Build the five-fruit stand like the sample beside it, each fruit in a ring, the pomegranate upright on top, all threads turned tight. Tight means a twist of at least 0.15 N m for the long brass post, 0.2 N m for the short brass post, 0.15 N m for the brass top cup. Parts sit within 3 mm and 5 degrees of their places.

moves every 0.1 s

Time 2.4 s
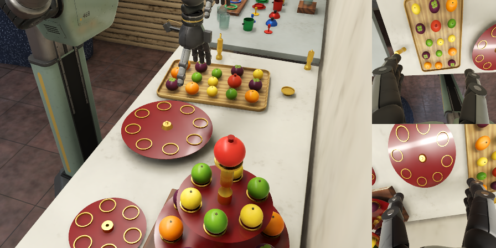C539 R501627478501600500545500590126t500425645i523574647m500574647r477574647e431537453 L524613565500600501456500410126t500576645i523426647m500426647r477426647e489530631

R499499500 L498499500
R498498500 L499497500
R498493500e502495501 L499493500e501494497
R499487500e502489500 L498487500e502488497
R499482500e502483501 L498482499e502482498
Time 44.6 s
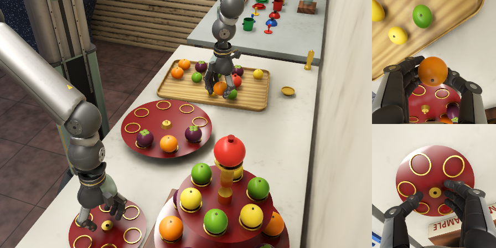C539 R444681381500600500566500575043t500468645i523529646m500529646r477529646e392562413 L523669508500600500566500425040t500527644i523473646m500470647r477477646e532564575

L454492479500482500500
L455493479500482500500e495507470
L455495479500482501500e495500465
L455495479500482501500e494496461
L455495479500481500500e492494459
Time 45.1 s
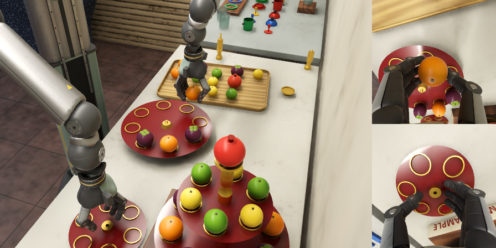C539 R444681381500600500566500575043t500468645i523529646m500529646r477529646e392562413 L499666496500600500587500451040t500527644i523473646m500470647r477477646e529566559

L454497479500481500500e489493456
L454497479500482501500e485496456
L453498479500482501500e481497455
L451499478500482501500e477499455
L452500478500483500500e473498454
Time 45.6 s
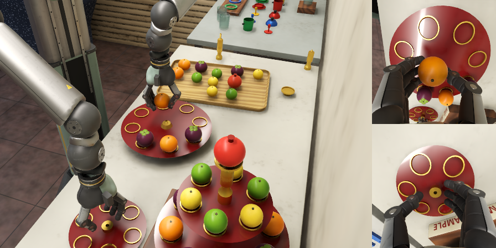C539 R444681381500600500566500575043t500468645i523529646m500529646r477529646e392562413 L474665483500600500599500483040t500527644i523473646m500470647r477477646e520563534

L454501479500485500500e471500458
L453503478500486500500e468507462
L455505480500488501500e467510467
L460507483500490501500e468502469
L472508488e475499477
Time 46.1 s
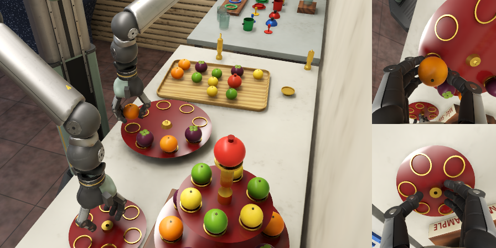C539 R444681381500600500566500575043t500468645i523529646m500529646r477529646e392562413 L452668473500600500600500504040t500527644i523473646m500470647r477477646e503565514

L485507494
L494503499499500500500
hold
hold
hold
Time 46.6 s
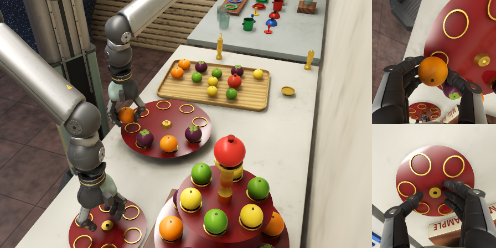C539 R444681381500600500566500575043t500468645i523529646m500529646r477529646e392562413 L448670471500600500600500506040t500527644i523473646m500470647r477477646e500566511

L500500501
hold
L504503501
L508508500
L509513500
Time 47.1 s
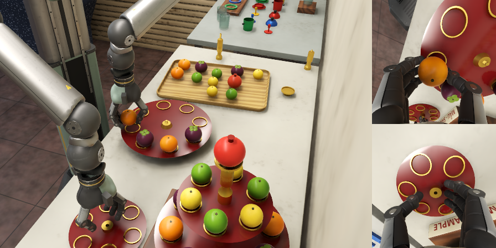C539 R444681381500600500566500575043t500468645i523529646m500529646r477529646e392562413 L450673470500600500600500505040t500527644i523473646m500470647r477477646e500567512

L507515500
L504512501
L501510501t500496500
L500506501t500498500i500501500m500503500
L500502502t500500499i500499500m500499500
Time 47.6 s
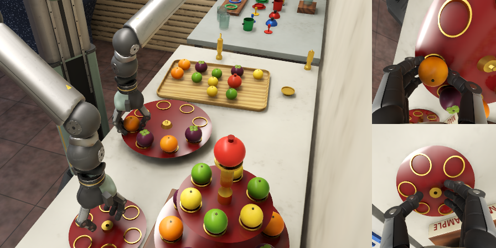C539 R443681381501600500566500575043t500468645i523529646m500529646r477529646e392562413 L451678470500600500600500505041t500528645i523473646m500470647r477477646e499570513

Lt500500499r500499500
L500500502500499500500t500501500i500499500m500499500
L500500501t500501500i500499500m500498500r500498500
Lt500502500i500498500m500497500r500497500
Lt500506500i500493500m500493500r500493500
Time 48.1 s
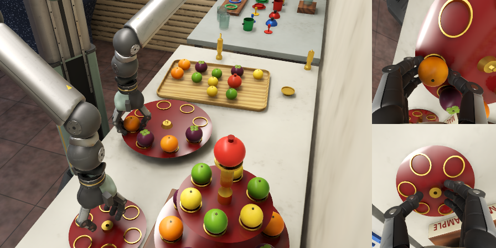C539 R444681381500600500566500575043t500468645i523529646m500529646r477529646e392562413 L452679470500600500600500506044t500530644i523470646m500468646r477475646e499570513

Lt500512500i500490500m500488500r500488500
L500500502t500516500i500488500m500484500r500486500
Lt500511500i500489500m500485500
Lt500505500i500491500m500494500r500492500
Li500493501m500503500r500497500
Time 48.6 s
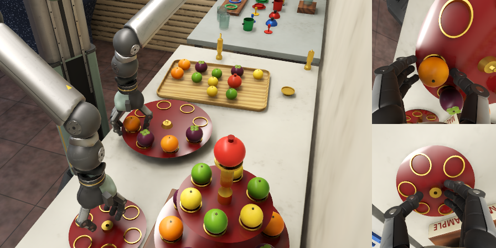C539 R444681381500600500566500575043t500468645i523529646m500529646r477529646e392562413 L452679470500600500600500506074t500543645i523456646m500452646r477460646e499570513

Lt500499500i500500501m500506500
Li500503500m500507500
Li500505500
Lt500499501i500503500
hold
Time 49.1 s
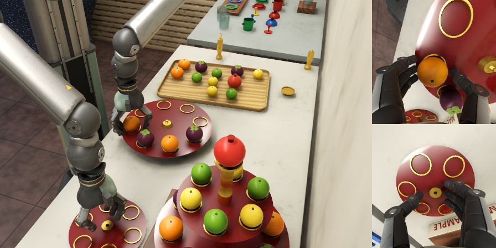C539 R444681381500600500566500575043t500468645i523529646m500529646r477529646e392562413 L452679470500600500600500506066t500543645i523459647m500459646r477459646e499570513

hold
L500485501
L501471502t500499500
L507468508
L514472517t500501499i500499500m500499500r500499500
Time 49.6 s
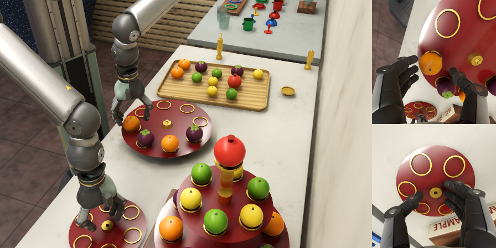C539 R443681381501600500566500575043t500468645i523529646m500529646r477529646e392562413 L453668472500600500600500506065t500542645i523459647m500459646r477459646e503565514

L524478527e527484521
L532485535t500501500e533483530
L536491540t500501500
L537495540
L538498540
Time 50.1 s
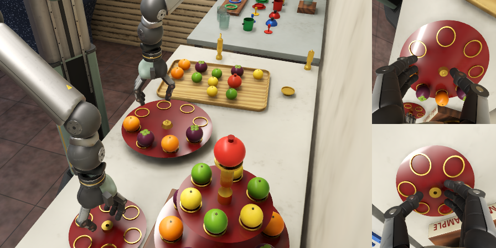C539 R444681381500600500566500575043t500468645i523529646m500529646r477529646e392562413 L472662491500600499600500506067t500543645i523458647m500459646r477459646e520558532

L536500540
L536501540
L537502540e519493550
L538503540e516492552
L537504539e512493552
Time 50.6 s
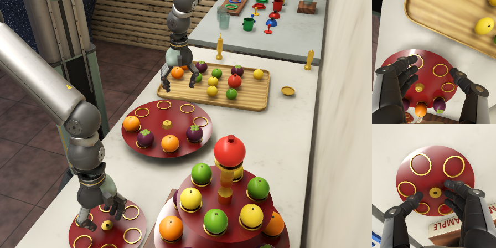C539 R444681381500600500566500575043t500468645i523529646m500529646r477529646e392562413 L490663510500600500600500506067t500543645i523458647m500459646r477459646e532554559

L536505540e508493552
L536505540
L537506539
L536506538
L536507540
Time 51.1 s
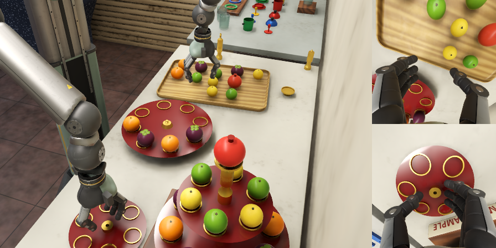C539 R444681382500600500566500575043t500468645i523529646m500529646r477529646e392562413 L510666532500600500600500506067t500543645i523458647m500459646r477459646e533551588

L536507539e493494542
L536508539e491496537
L536508538499500499500e489499535
L535509538e488502532
L536510538e489503526
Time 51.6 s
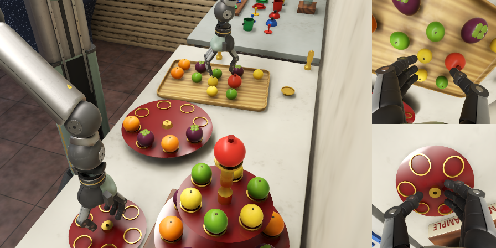C539 R444681382500600500566500575043t500468645i523529646m500529646r477529646e392562413 L532672555500600500600500506067t500543645i523458647m500459646r477459646e527550611

L535510537
L534511536
L528510531
L521508524
L513505515
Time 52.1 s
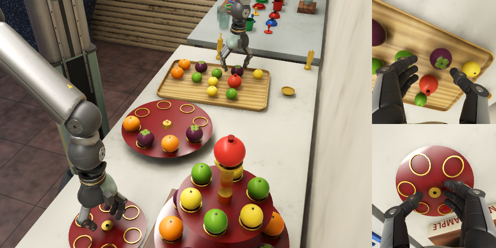C539 R444681382500600500566500575043t500468645i523529646m500529646r477529646e392562413 L548677572500600499600500506067t500543645i523458647m500459646r477459646e523551619

L507502508
L503500504
hold
hold
hold
L502511500
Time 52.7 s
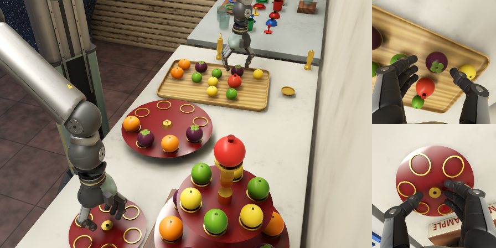C539 R444681382500600500566500575043t500468645i523529646m500529646r477529646e392562413 L549678573500600500600500506067t500543645i523458647m500459646r477459646e523551619

L504523500t500498500i500502500m500502500r500502500
L503525500t500495500i500505500m500505500r500505500
L501518500t500491500i500509500m500509500r500509500
L499510500500500500500t500489500i500511500m500511500r500511500
Lt500488500i500512500m500512500r500512500
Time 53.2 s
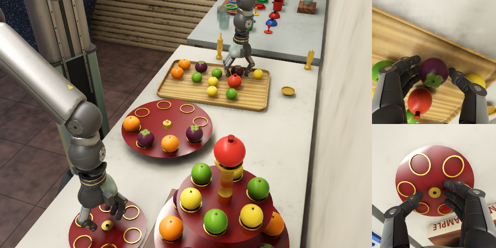C539 R444681382500600500566500575043t500468645i523529646m500529646r477529646e392562413 L551689573500600500600500506053t500537645i523465647m500466646r477466646e526556612

Lt500488500i500512500m500512500r500512500
Lt500498500i500501500m500501500r500501500
L499497500t500497499i500499499m500502499r500499500
L497486499t500495498i500499499m500503499r500498500
L494474497
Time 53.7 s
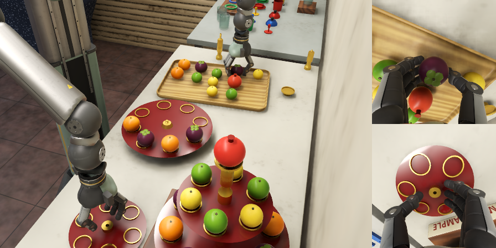C539 R444681382500600500566500575043t500468645i523529646m500529646r477529646e392562413 L551686573500600500600500506042t500530645i523472646m500470647r477472646e525555614

L485469488t500494499i500503500m500506499r500503500
L474471480m500507499
L467475473
L463480468i500503500
L462486467t500494499m500507499r500501500
